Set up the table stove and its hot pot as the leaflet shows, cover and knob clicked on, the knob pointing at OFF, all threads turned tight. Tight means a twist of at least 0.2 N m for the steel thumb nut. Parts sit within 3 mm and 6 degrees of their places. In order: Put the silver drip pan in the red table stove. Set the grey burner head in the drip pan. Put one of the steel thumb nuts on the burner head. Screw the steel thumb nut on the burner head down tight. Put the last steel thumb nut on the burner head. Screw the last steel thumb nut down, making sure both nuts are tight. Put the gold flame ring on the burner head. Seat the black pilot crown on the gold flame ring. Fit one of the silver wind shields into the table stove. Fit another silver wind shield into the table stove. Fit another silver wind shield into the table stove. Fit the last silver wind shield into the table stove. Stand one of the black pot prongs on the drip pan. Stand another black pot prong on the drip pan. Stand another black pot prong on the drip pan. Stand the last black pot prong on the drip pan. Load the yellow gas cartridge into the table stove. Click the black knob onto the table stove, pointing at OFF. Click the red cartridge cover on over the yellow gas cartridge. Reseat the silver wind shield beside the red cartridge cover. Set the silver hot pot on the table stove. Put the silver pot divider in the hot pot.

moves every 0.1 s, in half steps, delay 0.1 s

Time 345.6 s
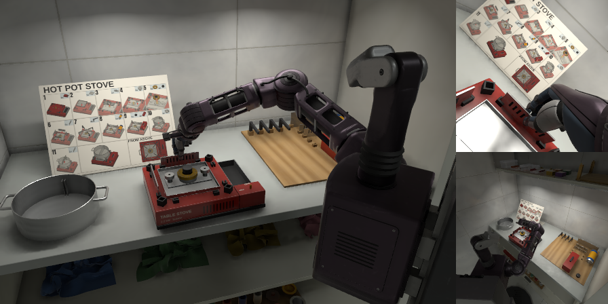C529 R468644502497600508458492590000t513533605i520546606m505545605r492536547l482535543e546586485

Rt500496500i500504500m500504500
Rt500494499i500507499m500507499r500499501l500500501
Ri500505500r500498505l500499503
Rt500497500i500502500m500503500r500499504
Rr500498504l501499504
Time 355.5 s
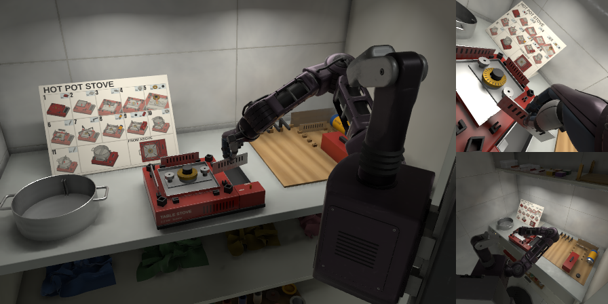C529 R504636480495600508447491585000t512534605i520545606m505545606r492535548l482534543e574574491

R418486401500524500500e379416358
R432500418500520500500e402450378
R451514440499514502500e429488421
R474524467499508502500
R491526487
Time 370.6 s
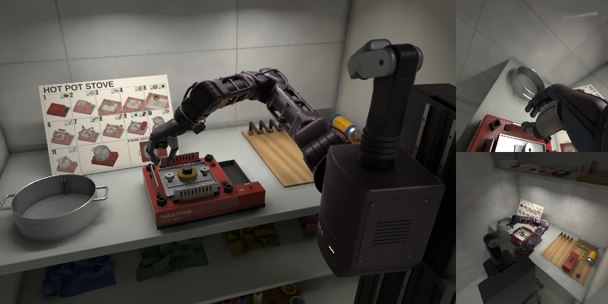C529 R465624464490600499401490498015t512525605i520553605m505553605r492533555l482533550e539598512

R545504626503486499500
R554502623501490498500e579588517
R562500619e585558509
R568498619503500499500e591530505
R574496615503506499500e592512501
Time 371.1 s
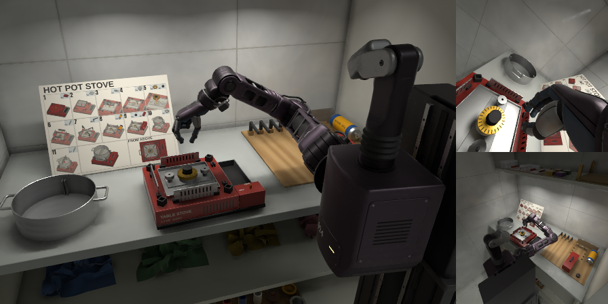C529 R477624494490599498401490491015t512525605i520553605m505553605r492533555l482533550e556617516

R578498610503512499500e592502496
R582498605501518498500e594492491
R587498602501524498500e600476484
R592500598501530498500e597462479
R593500594500532500500
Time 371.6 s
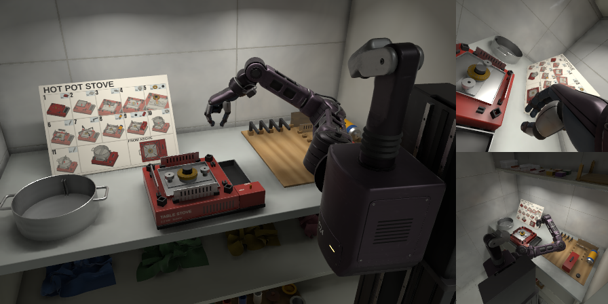C529 R499625523491600500401491506015t512525605i520553605m505553605r492533555l482533550e581616514

R594500592502534501500
R596504592503536499500
R601508590501538498500
R601510584501538498500
R604514580501540498500
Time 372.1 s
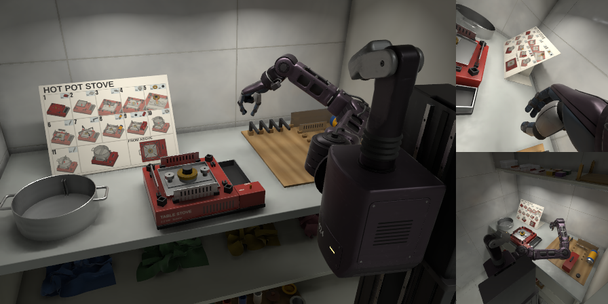C529 R527626549491600503409491540015t512525605i520553605m505553605r492533555l482533550e602615506

R605516578501542498500
R608520575503542499500
R609522573503544499500
R609524573500544500500
R609524573500544500500e527456482
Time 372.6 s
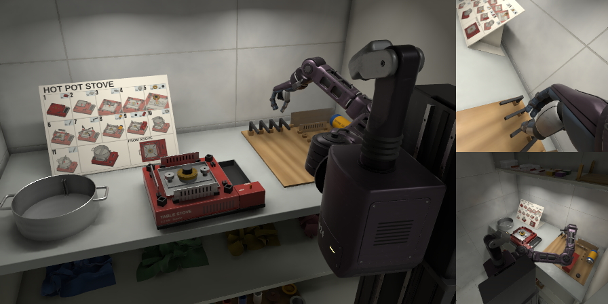C529 R553631568493600506427491568015t512525605i520553605m505553605r492533555l482533550e609615501

R610524574503546499500
R609520571503544499500
R603522572501542498500
R594526567501538498500
R567542547501530498500
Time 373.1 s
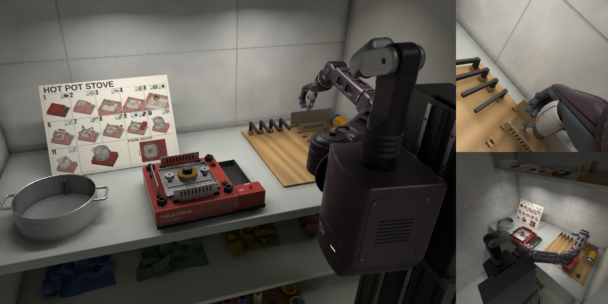C529 R584637589496600508461491592015t512525605i520553605m505553605r492533555l482533550e610609501

R538556525503518499500
R511552510503508499500
R501536503
R496518499
hold
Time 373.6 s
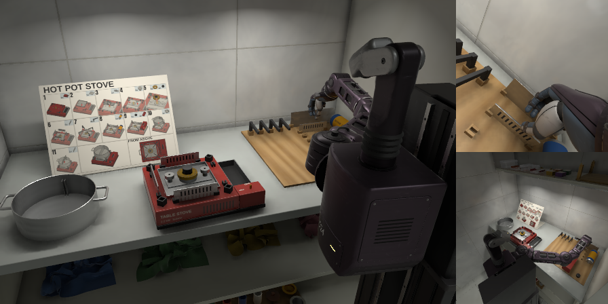C529 R590648593497600509469491595015t512525605i520553605m505553605r492533555l482533550e609615501

hold
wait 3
R495496496
hold
hold
hold
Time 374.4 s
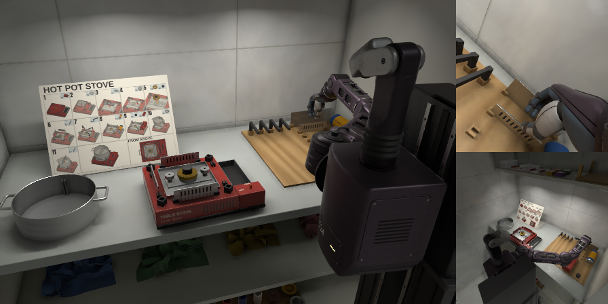C529 R589648593497600509469490595015t512525605i520553605m505553605r492533555l482533550e609615501

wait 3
R497508495
R497520495500502500500
R499530496
R499534496500502500500
R499530496
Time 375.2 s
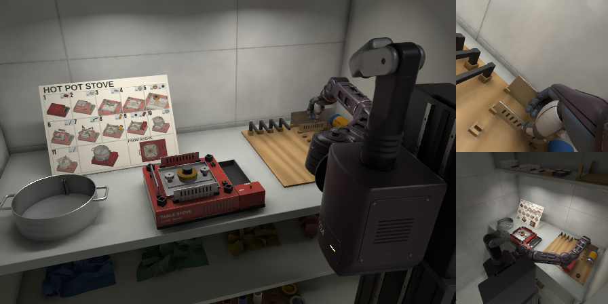C529 R589653592497600509470491595015t512525605i520553605m505553605r492533555l482533550e609618501

R499520496
R499510497
hold
hold
hold
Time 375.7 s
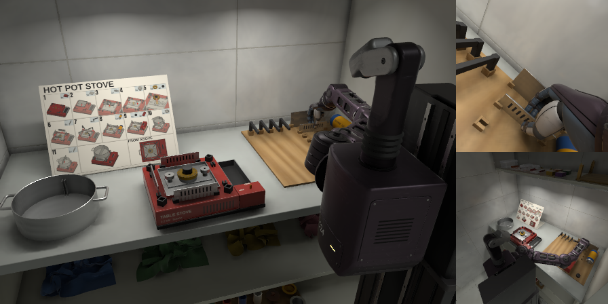C529 R589657592497600509470491595015t512525605i520553605m505553605r492533555l482533550e609620500

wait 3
Rt500506500i500496500m500495500
hold
Rt500506500i500496500m500494500
Rt500505500i500496500m500494500
Rt500505500i500496500m500494500
Rt500505499i500495500
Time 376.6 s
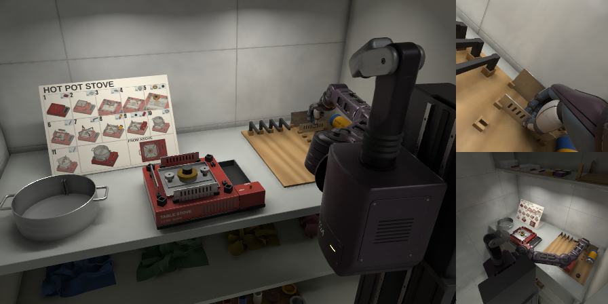C529 R589657592497600509470491595002t513532605i520547605m505545606r492533555l482533550e609620500

Rt500500499i500495500m500499499
Rt500503499i500497500m500497498
Rt501508498i499499499m499495498r500501499l500500499
Rt501513496i498498498m499494497r500500498l500500498
Rr500500497
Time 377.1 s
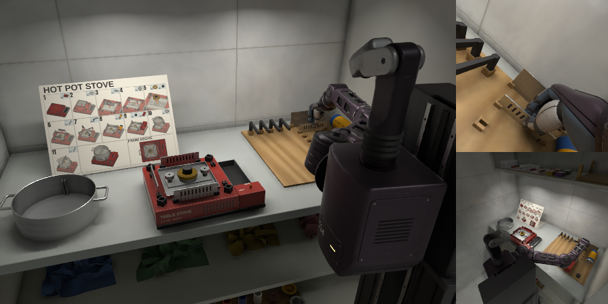C529 R589657592497600509470491595000t513532605i520545605m505544606r492534555l482533550e609620500

Rl501500498
Rm500493497r500500498l501501498
Rt501510497r500500498
R499490497
R499478497r500500498l500500498
R497460495
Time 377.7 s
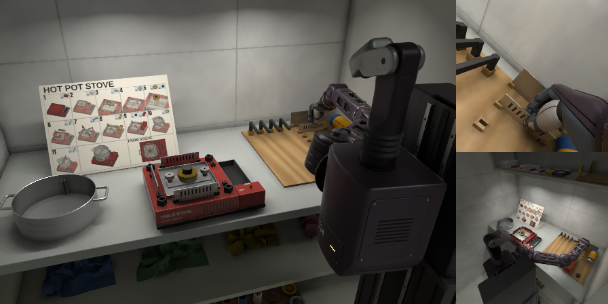C529 R590656592497600509470491595000t513533605i519545605m506545606r492533551l483534546e609619501

R496444494
R478436482502490501500r500501498l500500498
R447434464500474500500
R420436442501460498500
R404438433501452498500
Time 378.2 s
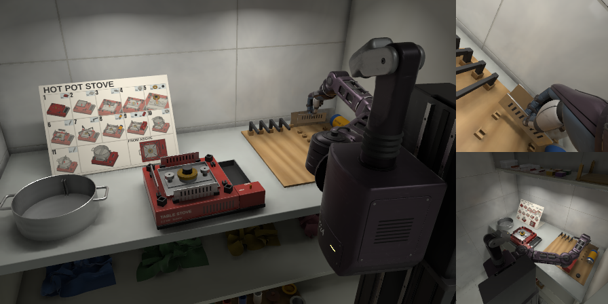C529 R583642587496600509459490591000t513533605i519546605m506544606r492534548l482534544e612612499

R400444425500450500500m499494497r499501499l500501499
R400452421499452502500
R399462416499452502500e499490502
R401472411498452499500
R400480406498454499500
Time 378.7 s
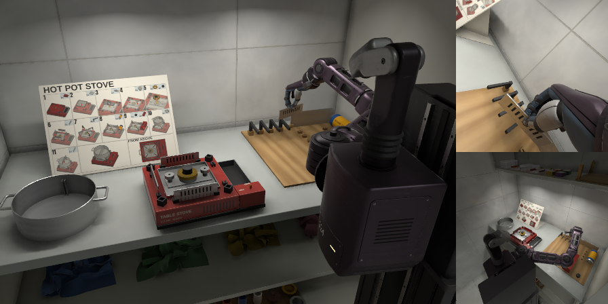C529 R558629568493599507425490566000t513533605i519546605m506544606r491535547l482535543e613609498

R401488403500456500500
R404492401499458502500
R406494400497458501500
R407498398497458501500
R410504395500458500500t499510496r500501499l500501500
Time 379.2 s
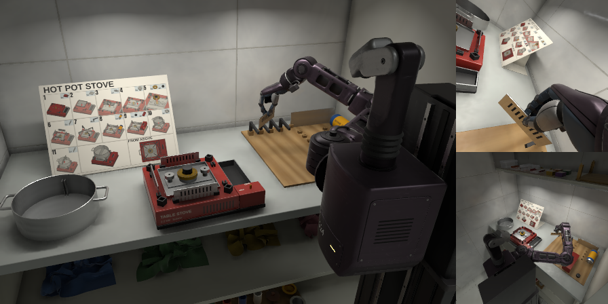C529 R536627546492600505408491537000t513533605i519546605m506544606r491535547l482535543e611610500

R415510392500458500500
R420514390497458501500
R423520387497460501500
R427526383499460502500e456510526
R434528386500462500500e451508526
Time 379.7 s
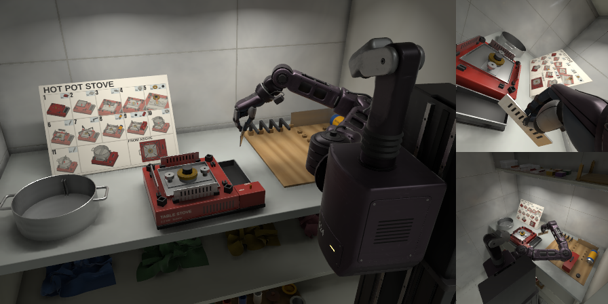C529 R513631515491600501400491498000t512533605i519546605m506544606r491536547l482535543e601611507

R440530388500462500500e445506526
R448528403497468501500e448504523
R459524419497474501500
R469516439500482500500
R480510460500488500500
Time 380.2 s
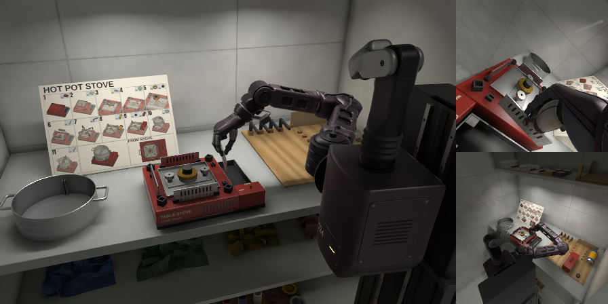C529 R500638491491600498405491470000t512533605i519546605m506544606r491536547l482535543e588611513

R487506477499492502500
hold
hold
hold
hold
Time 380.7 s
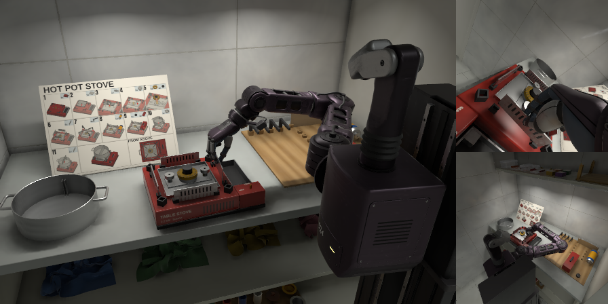C529 R498639487490600498406490466000t512533605i519546605m506544606r491536547l482535543e586611513

hold
R501500498
hold
hold
R499500497
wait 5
R499500497500496500500
R499502497498492499500
R499504497498490499500
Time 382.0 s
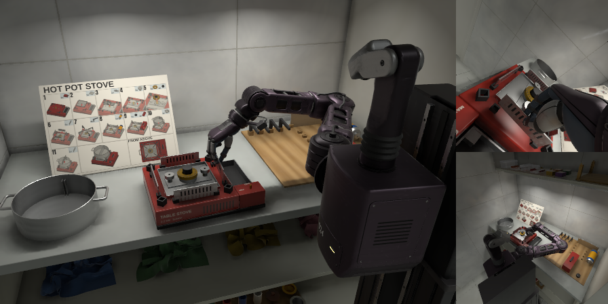C529 R498639487490600497407490464000t512533605i519546605m506544606r491536547l482535543e586611513

R499504497498488499500
R501502498500490500500
R501502498500492500500
hold
hold
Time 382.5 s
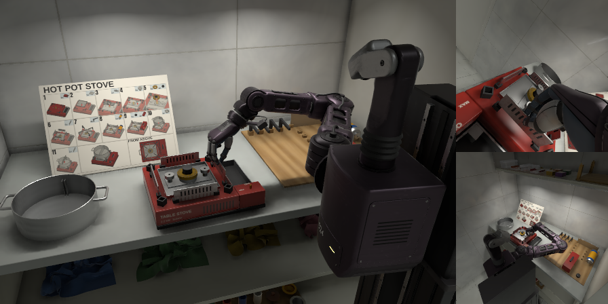C529 R498640487491599495410490457000t512533605i519546605m506544606r491536547l482535543e586612513

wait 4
R499498497503500499500
R499498496504500499500
R499500496
R499502497
R496504499
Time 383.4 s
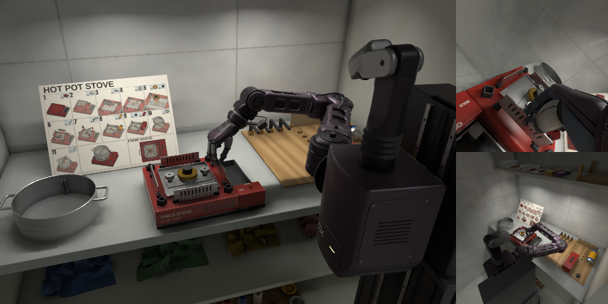C529 R498640487491600497410491457000t512533605i519546605m506544606r491536547l482535543e586611513

R496504499
hold
R499502497
R499504497
R501508498
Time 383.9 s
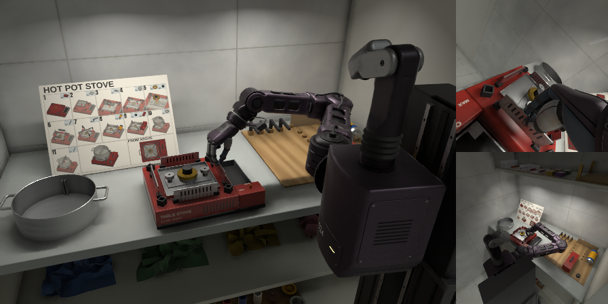C529 R498641487491600497410491457000t512533605i519546605m506544606r491536547l482535543e585611513

R501510498
R499510497
R499508497
hold
hold
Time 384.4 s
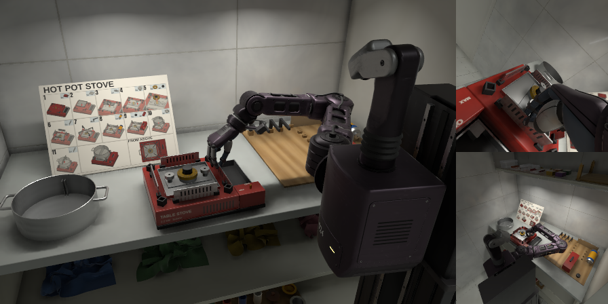C529 R498643487491600497410491457000t512534605i519546605m506544606r491536547l482535543e586611513

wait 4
Rt499505499i500498500m499497499
Rt499500500i500499500m500499500
Rt500498500i500502500m500502500
Rt500496500i500504500m500504500
Rt500495499i500507500m500509499r500500501l500500501
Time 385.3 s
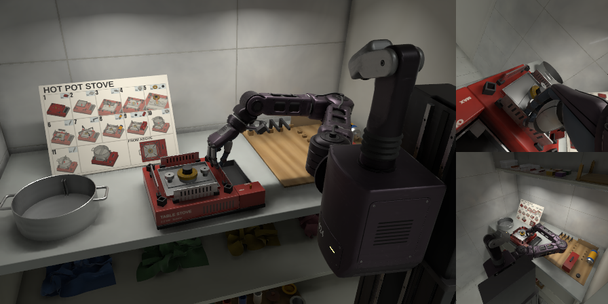C529 R498643487491600497410491457001t512532605i519546605m506545606r491536547l482535543e586611513

Rm500507499r500498505l501498503
Rt501497500i500502500m500504499r500499504l501498505
Rr500498504l500499503
Rr500499504l500498503
Rr500500504l500499502
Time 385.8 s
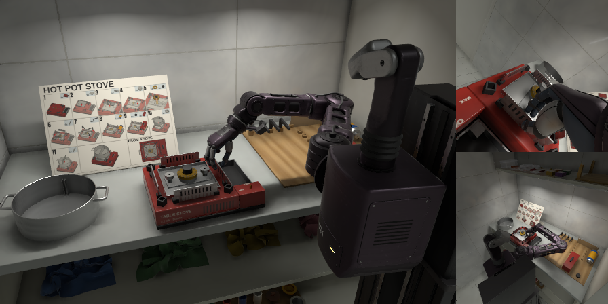C529 R498643487491600497410491457013t513526605i519552605m506552605r491534552l482534547e586611513

Rl501499502
Rr500500502
Rr500500501l500500501
R499492497t500496500i501504500m500504500
R499480497
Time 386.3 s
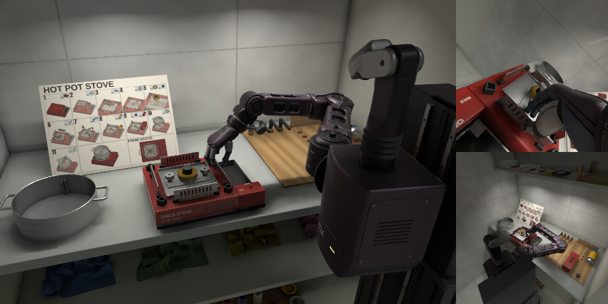C529 R498643487491600497410491457014t513526605i520552605m506553605r492534555l482532549e586611513

R503468511
R512462535504502499500i500502500e511508497
R523464566506504500500
R532470595508506502500
R539478614510506503500e540490486
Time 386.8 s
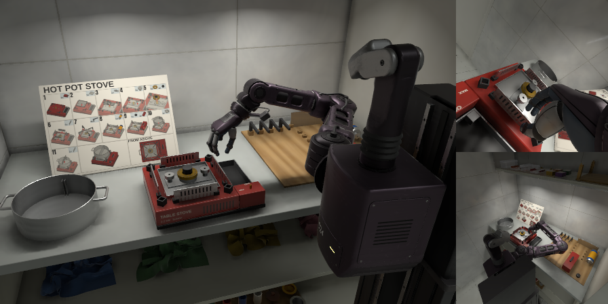C529 R501635497491600500410492458021t513523605i520556605m506556605r492534556l482532550e588612513

R540486616510506501500
R541492619512506502500
R539498618512506502500
R541504619512506502500
R539510618510506501500
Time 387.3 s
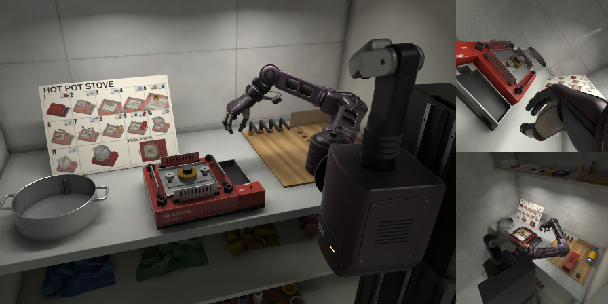C529 R513633531488599510408492462021t513523605i520556605m506556605r492534556l482532550e595611510

R539516618510508501500
R537522617512508502500
R538526616513506500500
R537530611513506500500
R533532599511506499500
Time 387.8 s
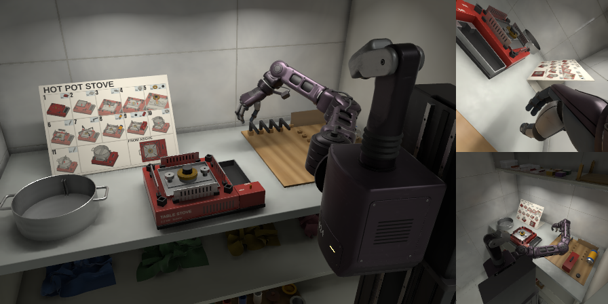C529 R524638562487597518406493467021t513523605i520556605m506556605r492534556l482532550e588612512

R526528582511506499500
R518522561
R510514539506502500500
R504506520
R502502507
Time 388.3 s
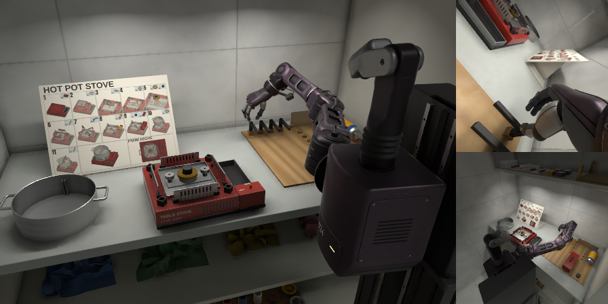C529 R528644577486596523405494469021t513523605i520556605m506556605r492534556l482532550e578612515

hold
hold
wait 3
R497498495
hold
hold
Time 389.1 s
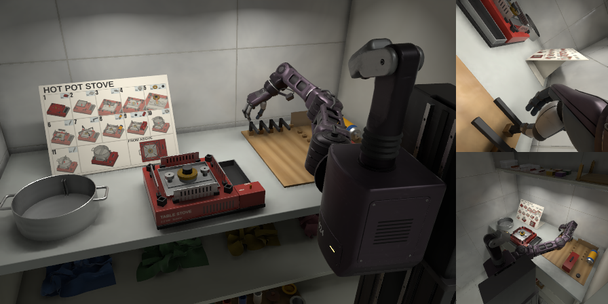C529 R528644577487596524405495469021t513523605i520556605m506556605r492534556l482532550e578612515

hold
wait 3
R497508497
R497520497e500498500
R499530496501502498500e504500501
R501534496e504504501
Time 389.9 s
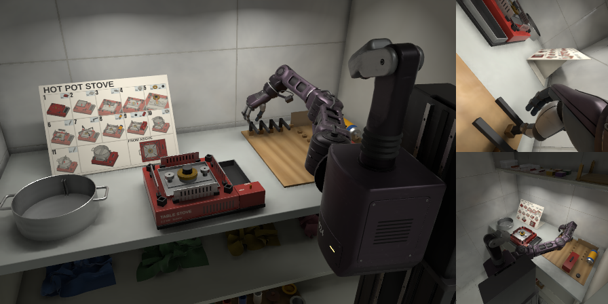C529 R528647577487596524405495469021t513523605i520556605m506556605r492534556l482532550e579612515

R499528496e499502504
R501520498
R499506497498500499500
R499502496
hold
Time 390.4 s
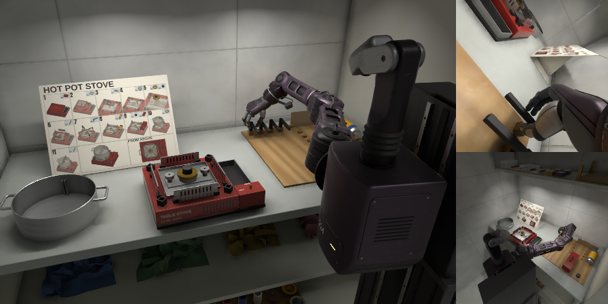C529 R528652577488596523405495470021t513523605i520556605m506556605r492534556l482532550e579612515

hold
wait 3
R501498498503500499500t500506500i500495500m500495500
R501498498503500497500
Rt500506500i500495500m500495500
Rt500505500i500495500m500495500
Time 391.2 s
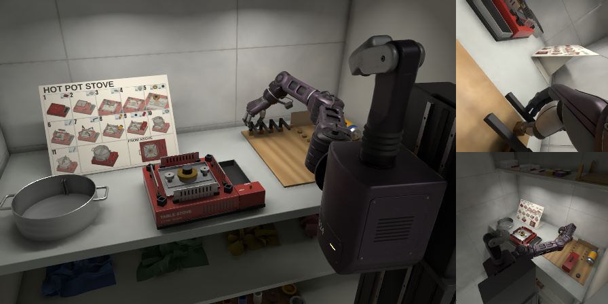C529 R529652577489596524405497470014t513526605i520553605m506553605r492534556l482532550e580612515

Rt500505500i500495500m500495500
Rt500505500i500495500m500495500
Rt500501500i500496500m499500500
R499500497t501517493i498493497m499493496r500500499
Rt504532483i496486493m499486492r500500497l501501498
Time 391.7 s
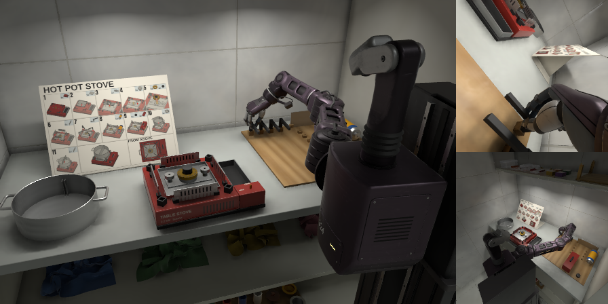C529 R529652577489596525405497470005t513530606i521548606m506548606r492534556l482532550e580612515

R499498497t506540473i495480489m499480488
R499484497i496479489e495484503
R499470496i497479489m496480488r500500498l501500498
R497456495m498479487r500500498
R497450491500498500500t507537475r500500498l500500498
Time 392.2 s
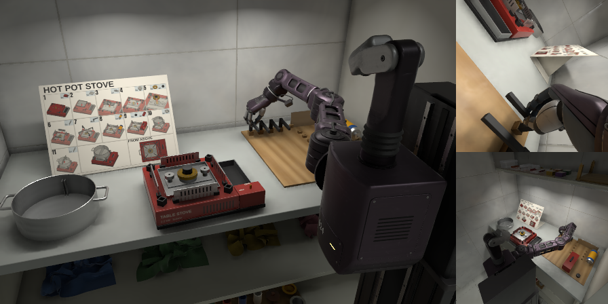C529 R529649577489596524405497470001t512534604i520547605m505548605r492534553l482533547e580610515

R488448458497494501500e528452492
R480452420496488501500r500500498l500500498e559448479
R475458389493484502500e567464476
R470462374491482503500e561480474
R466466371491480503500t506537475r500501498l500501499
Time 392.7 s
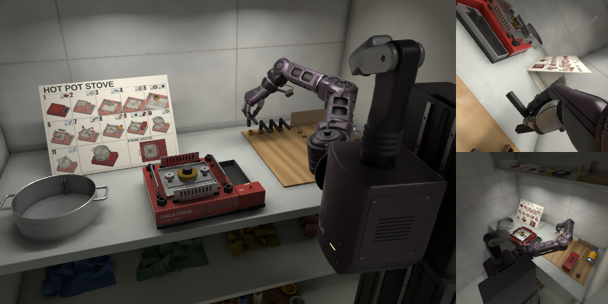C529 R525636560487597521408495462001t513534604i519548605m505547605r492534550l482533544e593599510

R463468370489480503500
R456468370488476504500
R449468374486474504500
R438470381487472502500
R426474385485470501500e453494520
